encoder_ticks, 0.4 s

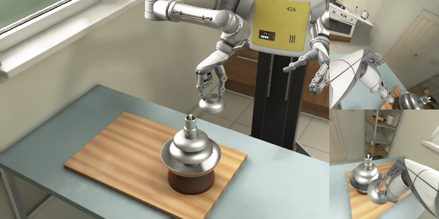R joints 93 49 -69 101 -119 102 -54, 653 -108 277, 27 20 -94, 59 -81 0, 22, tips 14 23 134, 17 75 135, 7 48 68, -11 46 60. L joints 59 59 -27 144 -145 105 -31, 554 154 347, 72 -57 -39, -59 -80 8, 104, tips 9 10 133, 25 -112 135, 7 -113 135, -11 -113 131. Torso joints 685. Base. Camera 1808 279 1086, -73 -36 -58, -41 91 -4
3104,2603,1261,3193,697,3205,1437,22,14,23,134,17,75,135,7,48,68,-11,46,60,2718,2719,1737,3690,395,3247,1691,104,9,10,133,25,-112,135,7,-113,135,-11,-113,131,685,0,0,2048

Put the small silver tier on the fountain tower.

3166,2586,1276,3000,712,3170,1275,8,15,37,131,19,62,132,7,48,68,-11,46,60,2719,2719,1737,3690,395,3246,1691,104,9,10,133,25,-112,135,7,-113,135,-11,-113,131,685,0,0,2048
